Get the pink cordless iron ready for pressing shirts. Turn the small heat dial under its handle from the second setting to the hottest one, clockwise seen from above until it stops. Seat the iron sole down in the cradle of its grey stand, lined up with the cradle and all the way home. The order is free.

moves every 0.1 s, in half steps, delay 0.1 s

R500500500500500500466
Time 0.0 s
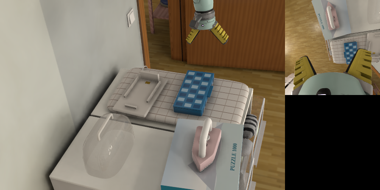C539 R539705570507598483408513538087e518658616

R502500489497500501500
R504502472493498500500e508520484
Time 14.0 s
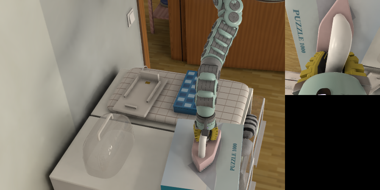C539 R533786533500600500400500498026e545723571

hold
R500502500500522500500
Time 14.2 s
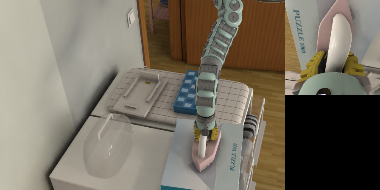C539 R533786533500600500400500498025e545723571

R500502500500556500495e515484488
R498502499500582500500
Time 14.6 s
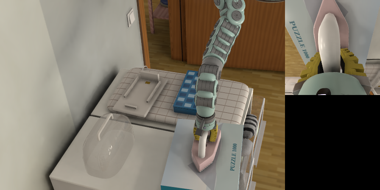C539 R533786533500600500405500530025e547720569

R499500502500540500510
R497502501500514500509
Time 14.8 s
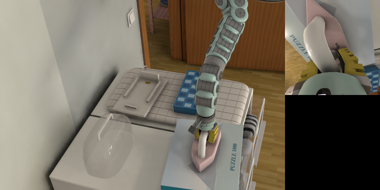C539 R533786533500600500416500555025e549718568

hold
hold
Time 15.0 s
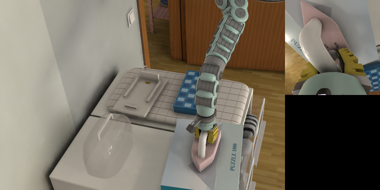C539 R533786533500600500420500560025e549718568

hold
R503500499500476500500e497506501
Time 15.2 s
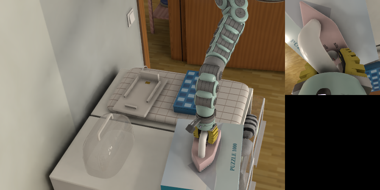C539 R533786533500600500420500560035e549718568

R502500501500438500500e488516511
R502500501500414500500
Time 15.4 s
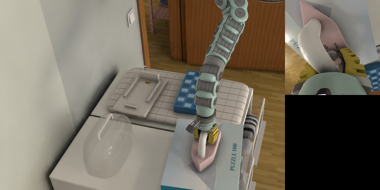C539 R533786533500600500417500556033e549718568

R499500502502412501500
R500500500500430500500
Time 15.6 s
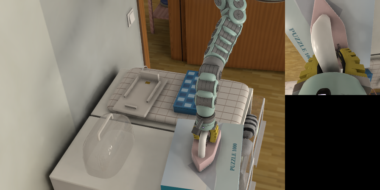C539 R533786533500600500404500530033e547720570

R501500498500462500500
hold
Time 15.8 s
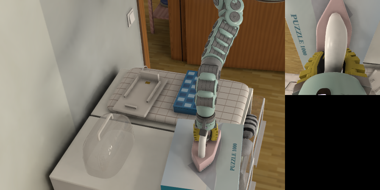C539 R533786533500600500400500503033e545722571

hold
R500500500500502500485
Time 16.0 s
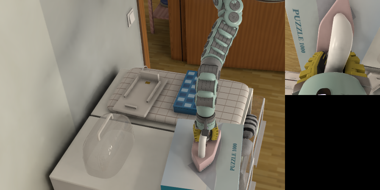C539 R533786533500600500400500498033e545723571

R500500500
hold
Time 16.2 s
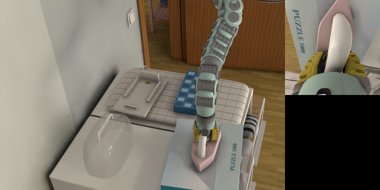C539 R533786533500600500400500498033e545723571

hold
hold
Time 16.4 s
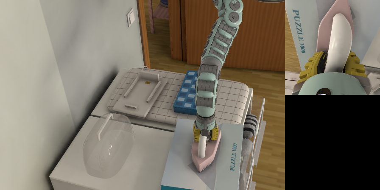C539 R533786533500600500400500499030e545723571

hold
hold
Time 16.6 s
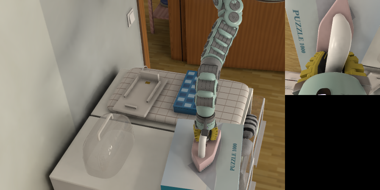C539 R533786533500600500400500499026e545723571

hold
R500502500500514500500
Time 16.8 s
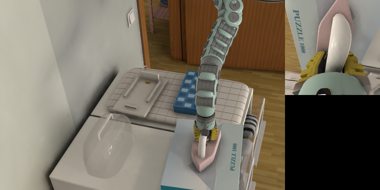C539 R533786533500600500400500499025e545723571

R500502500500546500500
R500502500500568500500e516482489
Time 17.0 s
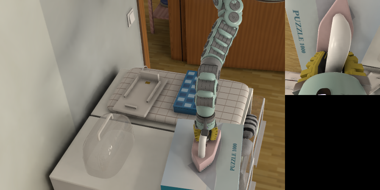C539 R533786533500600500400500502025e545723571

R500500500500572500500
R500500500500562500500
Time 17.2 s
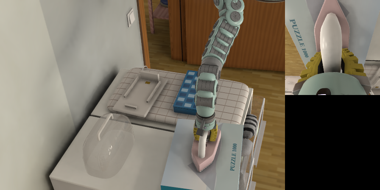C539 R533786533500600500403500525025e546721570

R500500500500552500500
R499502502501538498500e502496497
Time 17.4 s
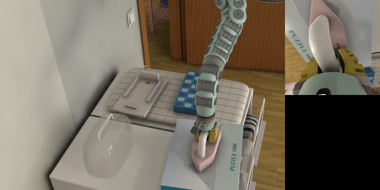C539 R533786533500600500411500546025e548719568

R501502503
R501502503500508500500
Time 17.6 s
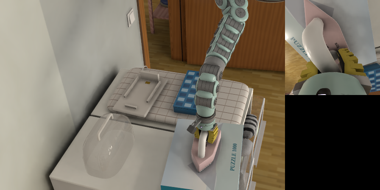C539 R533786533500600500418500557025e549718568

hold
hold
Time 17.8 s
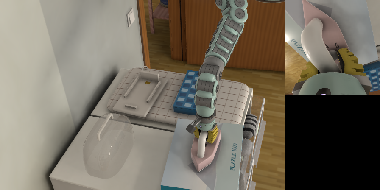C539 R533786533500600500420500560025e549718568

R501502503500502500510
hold
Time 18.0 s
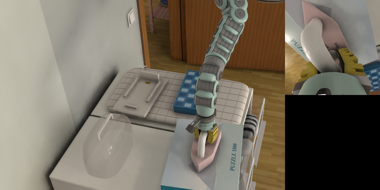C539 R533786533500600500420500560025e549718568

hold
hold
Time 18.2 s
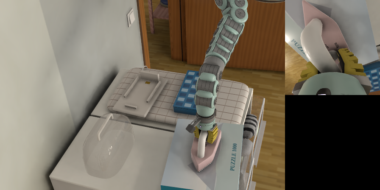C539 R533786533500600499420500560025e549718568

hold
hold
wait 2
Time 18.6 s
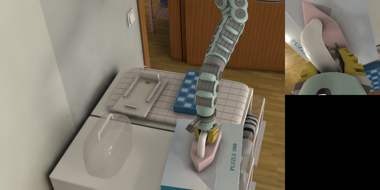C539 R533786533500600499420500560025e549718568

hold
hold
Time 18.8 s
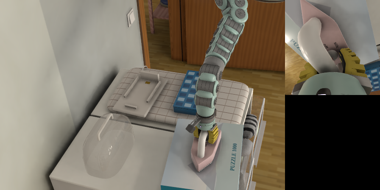C539 R533786534500600500420500561034e549718568

R501500498500498500507
R498496499500494507500
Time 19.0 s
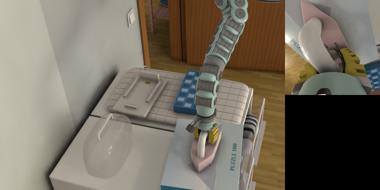C539 R533786533500600500420500561038e549718568

R496488500499490516500
R496482500496486524500
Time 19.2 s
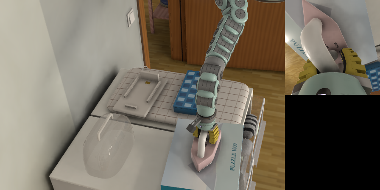C539 R533785533497600500419498558042e549718568

R494480498496482528500e505514532
R497480498498480529500e496520528
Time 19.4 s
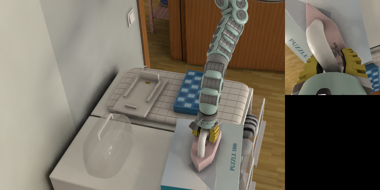C539 R532783533488599498417491554042e551719571

R498482499498480529500
R501488503498482529500
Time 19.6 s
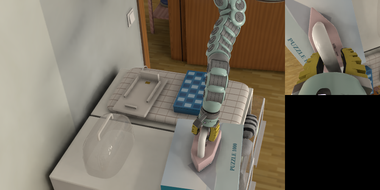C539 R532781533478597496414482548042e550721574

R501490503497482531500
R504490500495480530500
